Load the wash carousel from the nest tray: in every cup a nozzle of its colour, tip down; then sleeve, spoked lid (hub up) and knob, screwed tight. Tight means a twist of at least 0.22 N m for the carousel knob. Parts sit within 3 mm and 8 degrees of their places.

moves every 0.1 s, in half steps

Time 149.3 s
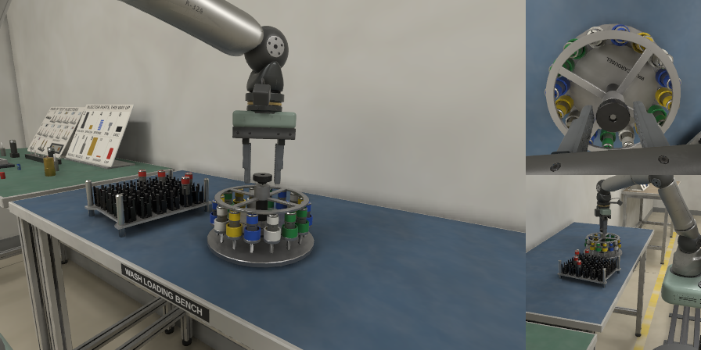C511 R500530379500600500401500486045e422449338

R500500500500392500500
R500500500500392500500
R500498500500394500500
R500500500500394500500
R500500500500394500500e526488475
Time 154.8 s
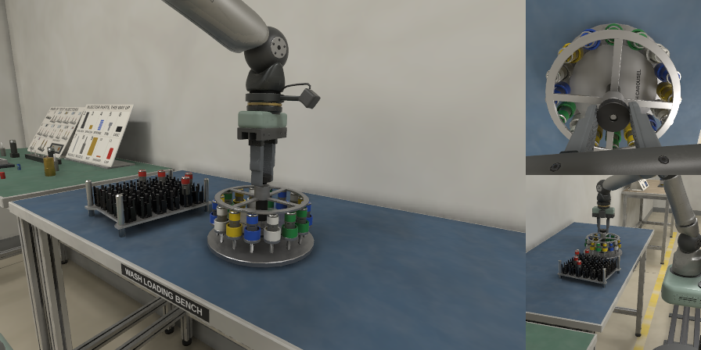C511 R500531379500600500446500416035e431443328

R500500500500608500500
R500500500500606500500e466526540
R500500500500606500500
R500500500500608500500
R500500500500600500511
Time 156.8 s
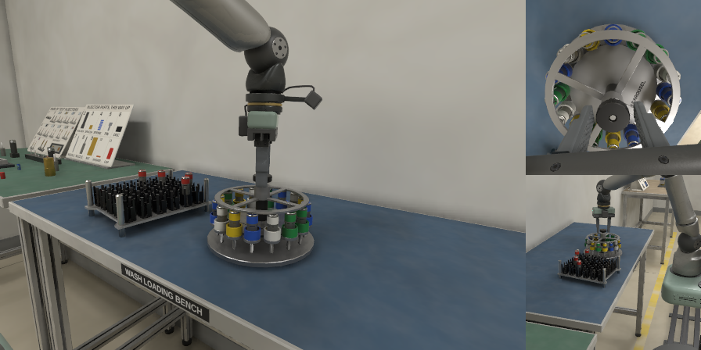C511 R500531379500600500503500400046e434441325

R498500501500394500500
R500500500500392500500
R500500500500392500500
R500500500500394500500
R500500500500394500500e510498493
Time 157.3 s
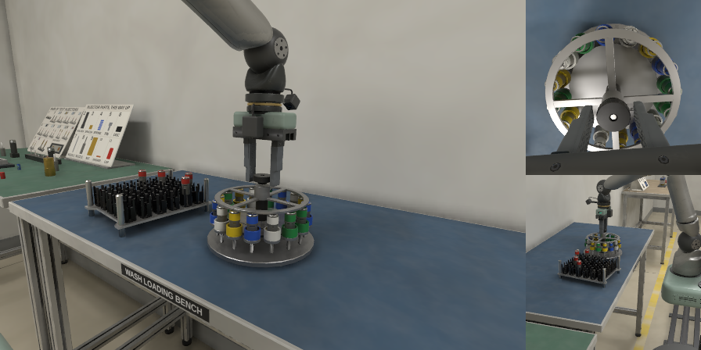C511 R500531379500600500588500452046e440439320

R500500500500394500500
R500500500500392500500
R500500500500392500500
R500500500500392500500
R500500500500394500500
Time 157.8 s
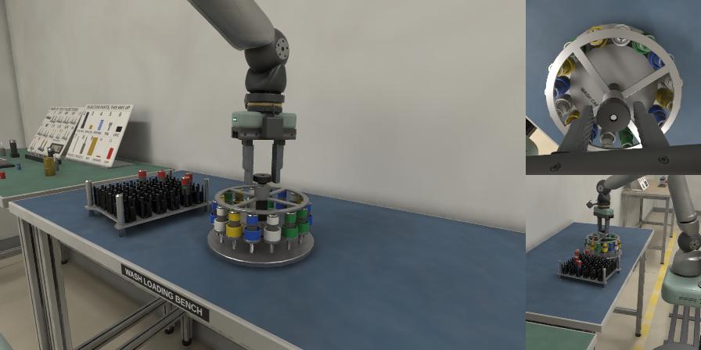C511 R500531379500600500586500551046e443438317

R500500500500394500500
R500500500500394500500
R500500500500392500500e503500496
R500500500500392500500
R498500501500394500500
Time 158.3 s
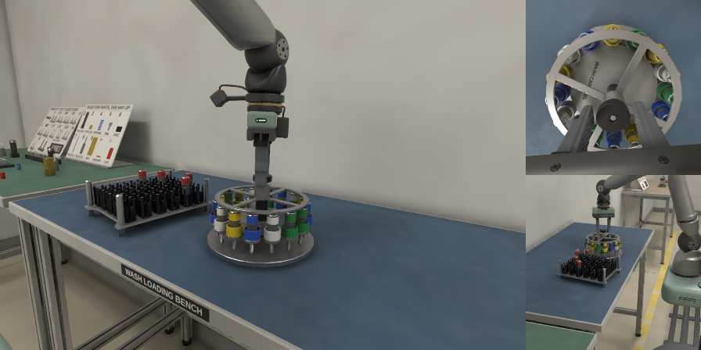C511 R499531379500600500499500600046e445438316

R502498499502402499500
R500500500502438499500
R500500500
R500500500500498500500
R500500500500500500460
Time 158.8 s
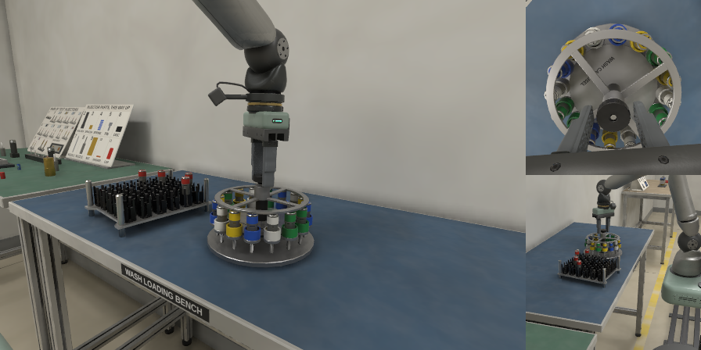C511 R500531379500600500462500593046e446438315

R500500500500500500460
R500500500500500500462
hold
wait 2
R500500500500546500500
R500500500500592500500
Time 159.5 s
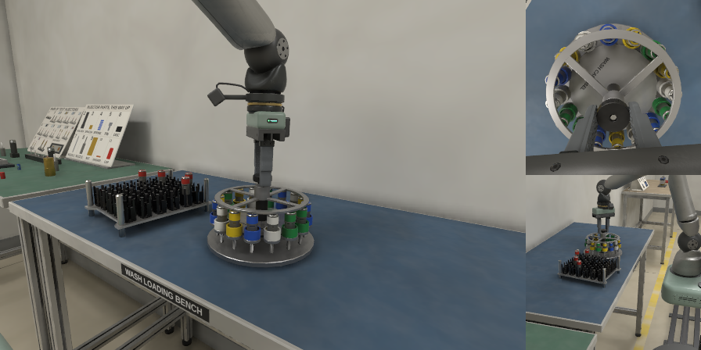C511 R500531379500600500486500599035e446438315

R500500500500606500500
R500500500500608500500e487502510
R500500500500608500500
R500500500500608500500
R500500500500608500500
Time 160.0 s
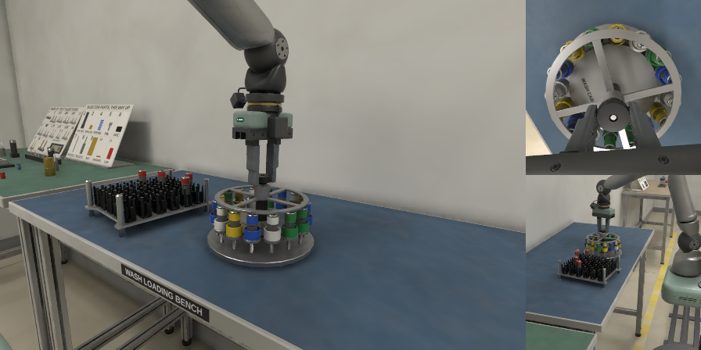C511 R500531379500600500579500562035e443438317

R500500500500606500500
R500500500500606500500
R500500500500608500500
R500500500500608500500e484502514
R500500500500608500500
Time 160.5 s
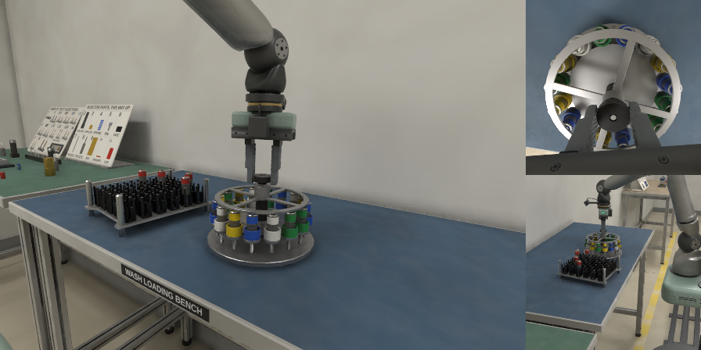C511 R500531379500600500593500463035e441439319

R500500500500608500500
R499500498500606500500
R499500498500606500500
R500500500500608500500e480508518
R500500500500608500500
